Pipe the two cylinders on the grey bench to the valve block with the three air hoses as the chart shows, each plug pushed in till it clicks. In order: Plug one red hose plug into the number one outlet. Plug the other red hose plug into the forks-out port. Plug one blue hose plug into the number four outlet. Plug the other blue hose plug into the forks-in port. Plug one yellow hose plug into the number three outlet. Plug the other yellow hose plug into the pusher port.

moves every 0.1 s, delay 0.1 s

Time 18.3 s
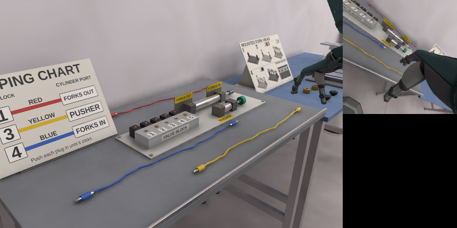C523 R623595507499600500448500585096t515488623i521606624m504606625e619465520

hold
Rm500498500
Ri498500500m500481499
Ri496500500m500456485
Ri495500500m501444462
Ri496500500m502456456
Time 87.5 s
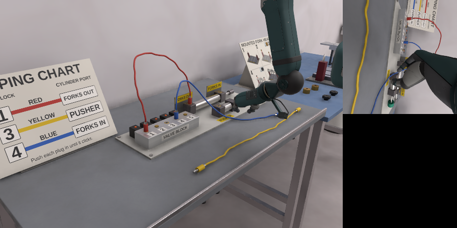C523 R578612514516572568403500523014t515527624i515567626m507543574e584487496

R556502504499515500500
R557502503499516500500
R557502503499517500500
R556502504499517500500
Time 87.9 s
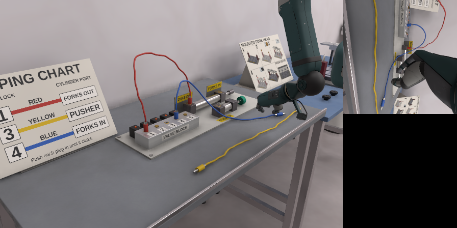C523 R598613514529573562409500541014t515527624i515567626m507543574e599491505

R556502504499518500500
R555502503500518500500
R554502503500518500500
R550501503499517500500
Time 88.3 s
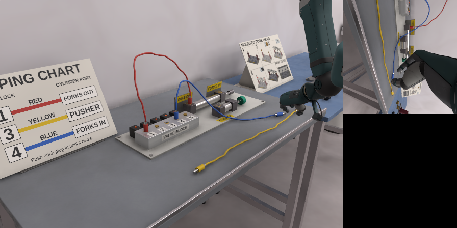C523 R624614515544574551424500565014t515527624i515567626m507543574e619493511

R544501503499515500500
R536501502500512500500
R530501501500510500500
R519500501500506500500
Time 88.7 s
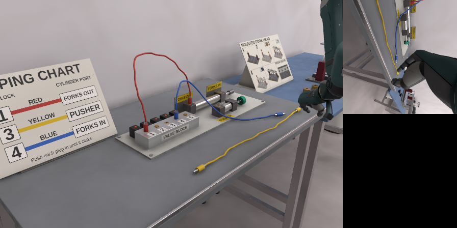C523 R639615516552574542437500578014t515527624i515567626m507543574e634493511

hold
hold
hold
B502500500
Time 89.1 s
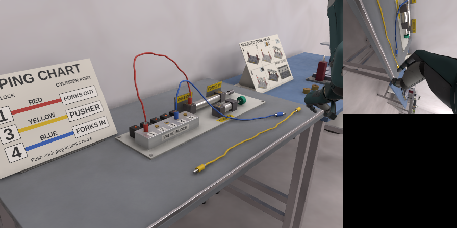C523 R641615516553574541439500579014t515527624i515567626m507543574e636492511

B509500502
R500500500 B522500504
B536500503
B547500501
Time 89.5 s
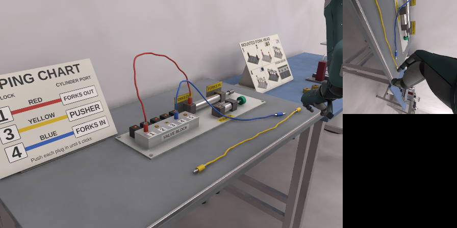C523 R635614519552574543437500577014t515527624i515567626m507543574e627492516

B556499503
B562499506
B566499508
B567499511
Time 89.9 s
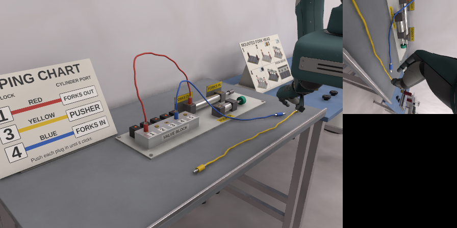C523 R611615537551574544434500576014t515527624i515567626m507543574e606492532

B565499511
B559499512
B551499511
B541499509
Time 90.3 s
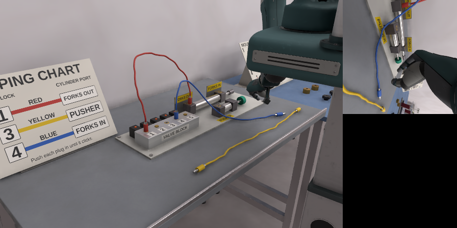C523 R591615551550574545433500574014t515527624i515567626m507543574e584492547

B529499508
B516499505
hold
hold
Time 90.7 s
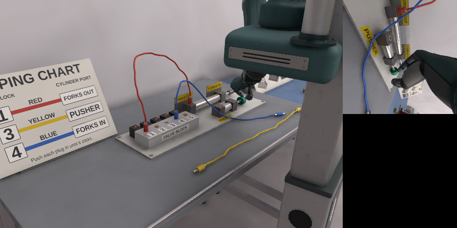C523 R581615558549574546432500573014t515527624i515567626m507543574e577492552

hold
hold
hold
hold
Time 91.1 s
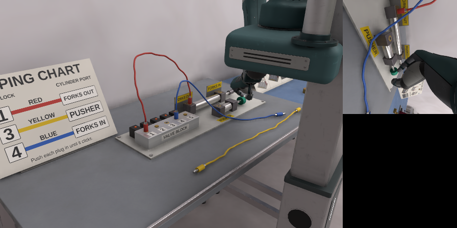C523 R581615557549574546431500573014t515527624i515567626m507543574e577492552

hold
hold
R501500500500501500500 B500500500
R509501500500503500500
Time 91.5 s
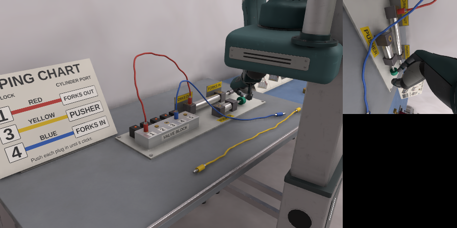C523 R581615557549574546431500573014t515527624i515567626m507543574e577492552

R519502500500506500500
R532505501499511501500
R541509501499514501500
R546512501499515501500
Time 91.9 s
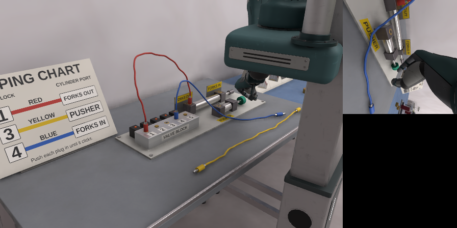C523 R593617557554575538442500582014t515527624i515567626m507543574e588494551

R545514500499514501500
R540514500499513501500
R534513500499511501500
R527510500500508500500
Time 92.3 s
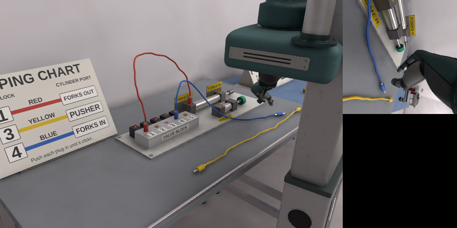C523 R608622557558576528456500590014t515527624i515567626m507543574e602497549

R520508499500506500500
R511504499
hold
R501500500
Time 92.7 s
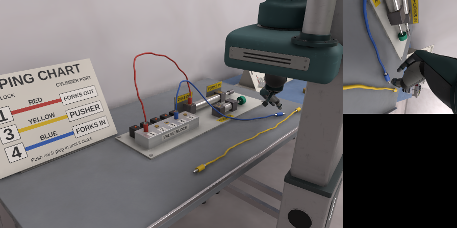C523 R615625557560577524463500593014t515527624i515567626m507543574e607498548

hold
hold
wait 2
R505506502499502501500
R509512504499504503500
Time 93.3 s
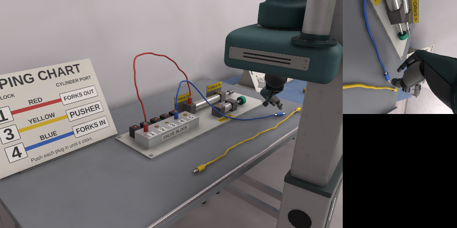C523 R616625557560577523464501593014t515527624i515567626m507543574e607499548

R510518504499504503500
R507521503499503502500
R503518502
R500513500
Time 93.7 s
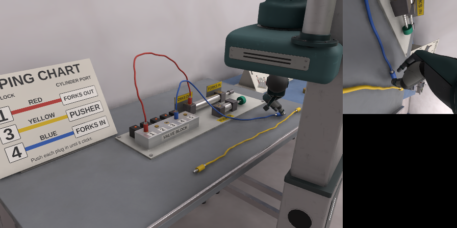C523 R619634559559579519468501595014t515527624i515567626m507543574e610505547

R500507500
hold
R500501500
Ri501499500
Rt500505500i501493500
hold
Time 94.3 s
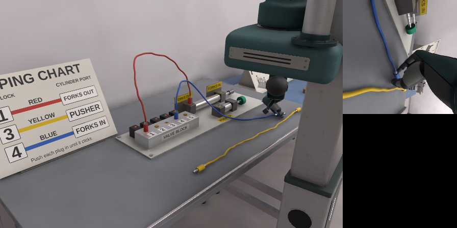C523 R619635559559579519468500595013t515527624i515566626m507543574e609506547

Rt501505500i501493500
Rt500505500i501491499
Rt500505500i501491499
Ri501490499
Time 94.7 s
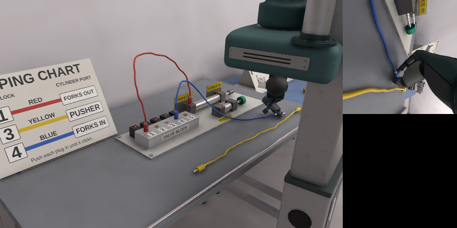C523 R618635559559579520468500595005t515533625i515561627m507543574e609506547

Rt500502499i501493498
Rt501508497i502488496m500500498
Rt502514495i503483493m500500497
Rt502516494i503483493
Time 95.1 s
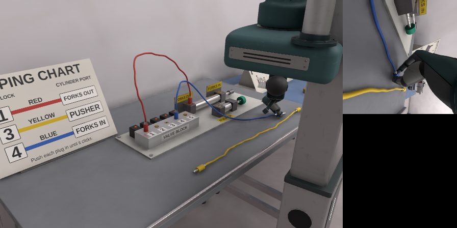C523 R619635559559579520468500595003t515533624i515560626m507544573e609506547

Rt502516495i503482494m500500497
Rm500500497
Rm500500497
Rm500500497
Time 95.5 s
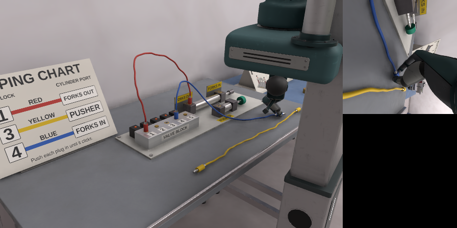C523 R619635559559579520468500595002t515534624i515559626m507544569e609506547

hold
R500501500t502518494i504479492m500500497
R497495503500500502500t504528488i506470485m500500497
R494489506501501503500t504530487i506468484
R491484509503504507500t503528488i504471486m500501498
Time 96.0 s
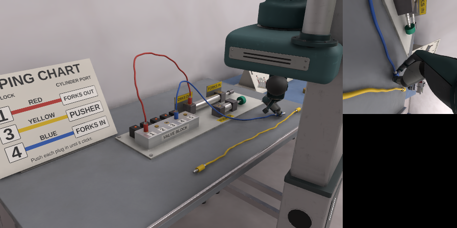C523 R618633560557580520468500595002t515534624i517558626m507544565e608504547

R489483509505507511500t503522492i503479491m500501498
R486484510507509514500t502516495i502484494
R485484510507509515500
R484484510507509515500
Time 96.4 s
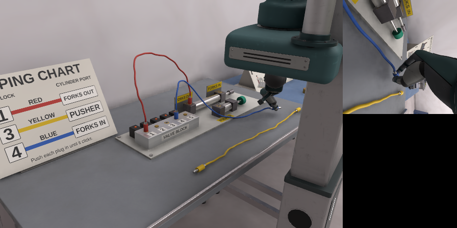C523 R612627563546586521479488597003t515533624i516558626m507545563e605497548

R483485509507509515500t503517495
R483486509507509516500
R482487509507509516500
R482487510507509517500
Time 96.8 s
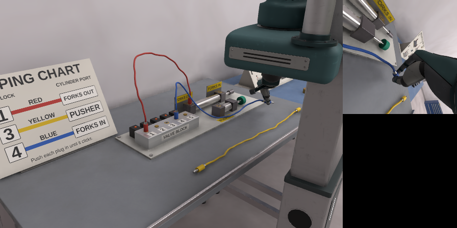C523 R604620568527593525498475597004t515533625i516558626m507545563e600492549

R482488510506509517500
R481489510506508517500
R481489510506508517500
R481490510506508517500
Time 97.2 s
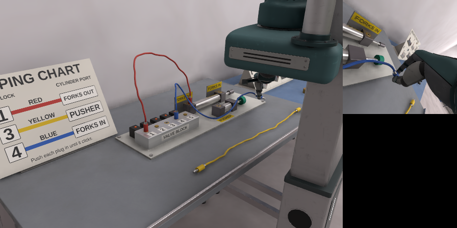C523 R597616571510595530514469594004t515533625i516558626m507545563e595489550

R481490511505507517500
R481491512505507517500
R482492512505507517500
R481493512505507518500
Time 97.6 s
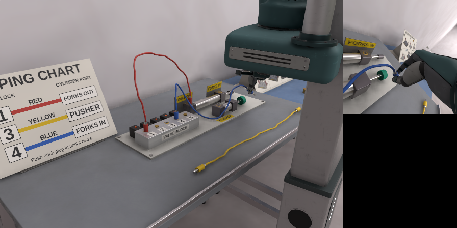C523 R588612577488592538534468588004t515533625i516558626m507545563e590487550

R481493512504507518500
R481494513504507518500t503517494i503485495
R482495513504507518500
R482497514504507518500
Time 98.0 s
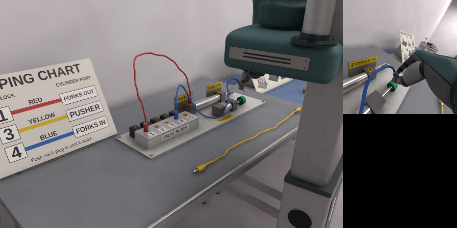C523 R579609582469584545551474582003t515534625i517559626m507545563e585487551

R483498515503507518500
R483499516503506518500
R484500516503506518500
R485502516502506517500
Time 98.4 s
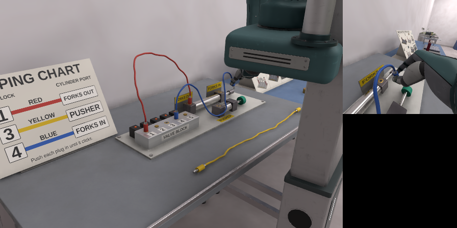C523 R572608589454572552563486576003t515534624i517559627m507545563e580489551

R488503515501506516500
R490503515501505514500
R491504515501504511500
R493505514501502506500
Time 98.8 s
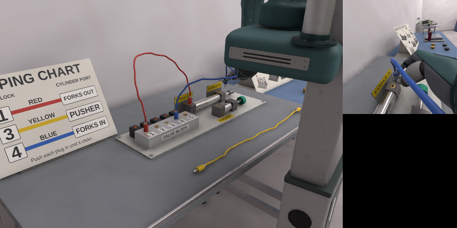C523 R567609595445561556570497572003t515534624i517559627m507545563e577493552

R494505513501500502500t504517494i502481493
R496503509t504515495i502483494
R499501503500500500500
hold
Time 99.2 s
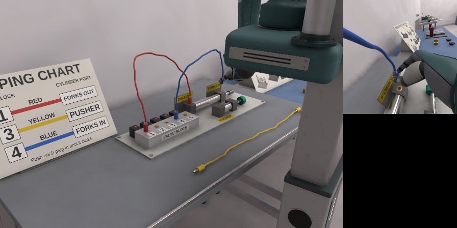C523 R565610599443559557570499571003t517534624i517559627m507545563e576494552

hold
R500500500
hold
hold
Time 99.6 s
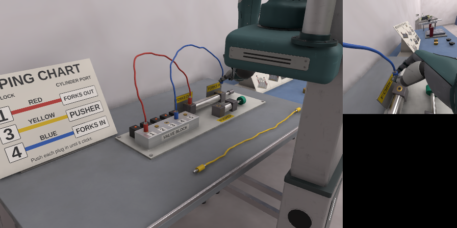C523 R565610599443559557570499571003t517534624i518559627m507545563e576494552

hold
hold
hold
hold
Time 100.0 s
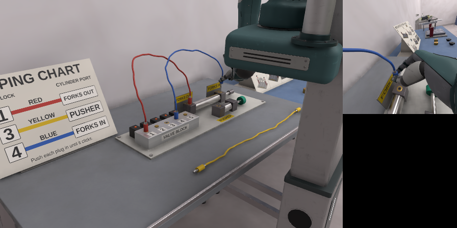C523 R565610599443559557570499571003t517534624i518559627m507545563e576494552

hold
hold
hold
hold
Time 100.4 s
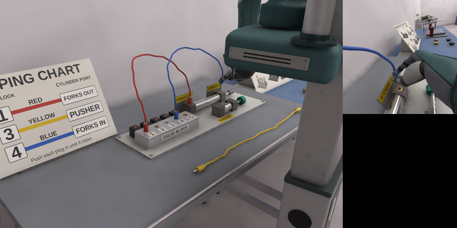C523 R565610599443559557570499571003t517534624i518559627m507545563e576494552

hold
hold
hold
hold
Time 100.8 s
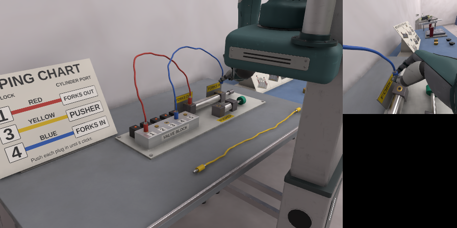C523 R565610599443559557570499571003t517534624i518559627m507545563e576494552

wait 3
R499502498499499499500
R498504497499498498500
R497506496499498497500
R497507496499498498500
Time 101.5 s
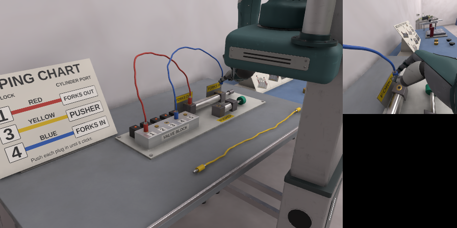C523 R564612598443561556569498572003t517534624i518559627m507545563e575495552

R498507496498498498500
R498507497498498498500
R499508498
R499508499
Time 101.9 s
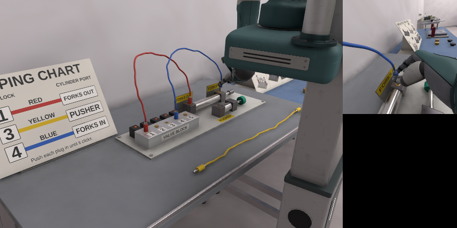C523 R563615597444564553567498574003t517534624i518559627m507545563e575497552

R500505500
hold
hold
Ri501483494
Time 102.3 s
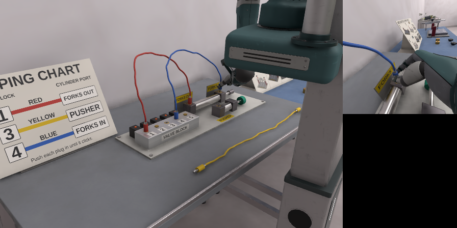C523 R563617597444564553567498574003t517534624i518559627m507545563e575498552

hold
hold
R500500500500500500500t502517494i502482493
Rt502516495i502483494
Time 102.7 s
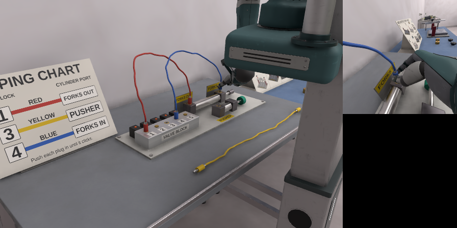C523 R563617597444564553567498574003t517534624i516559627m507545563e575498552

hold
Rt502519494i503481493
Rt502522492i504478491
Rt502518494i503482493
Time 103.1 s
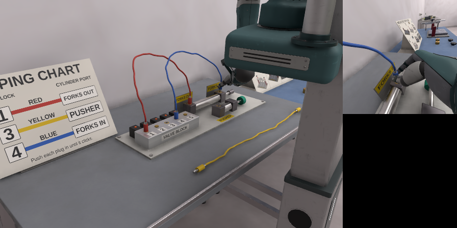C523 R563617597444564553567498574003t517534625i516559626m507545563e575498552

R500501499t502519493i504480492
R499503499
R499504499t502521492i504478491
R499504500t501519493i501479492
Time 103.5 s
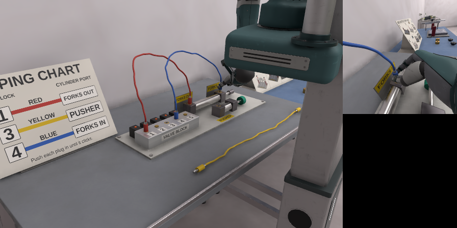C523 R563617597444563553567498574003t518534625i521558627m507545563e575499552

R500504500t501523491i500475489
R500505500t501527488i500472486
R500507499t503530486i506469484
R499507499t503533483i505465481
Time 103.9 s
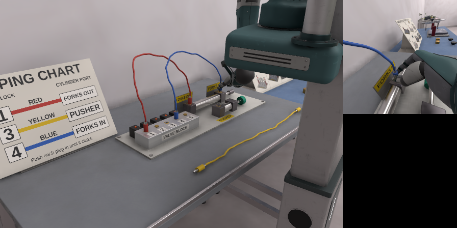C523 R563619597444563553567498574002t518535624i517559626m507545563e575501552

R499506499t504536481i507462478
R499507498t504537480i508461477
R499508498
R498510498
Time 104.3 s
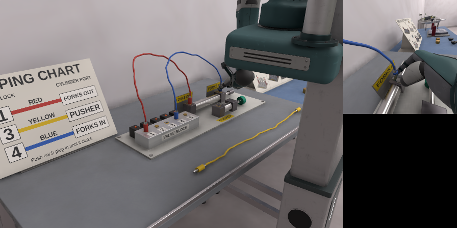C523 R563620597444563554567497574001t519536624i516559626m507545563e575502552

R498511497
R498511497
hold
hold
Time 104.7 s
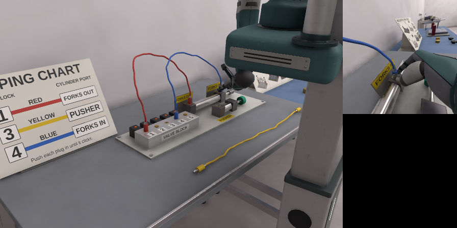C523 R564621596444563554567497574000t521536624i516559626m507545563e575504553

hold
R498504499
R498502500
R498501500
R498500501
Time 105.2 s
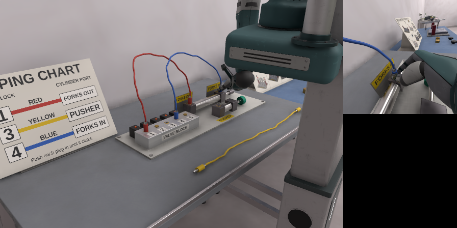C523 R564621596444563553567497574000t521536624i516559626m507545563e575503553

R498499501
R498498501
R499498501
hold
